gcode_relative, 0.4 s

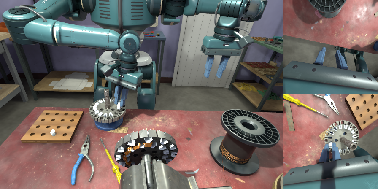R 379 15 106, 8 -16 -98, -38 -92 12, 11. L 332 340 206, -1 1 -100, 0 -100 -1, 33. Base. Camera 844 77 432, -85 3 -53, 0 100 4

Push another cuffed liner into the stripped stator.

T1 G91 G1 X0.6 Y-1.3 Z-6.1 A0.0 B0.7 C0.5 S6.7
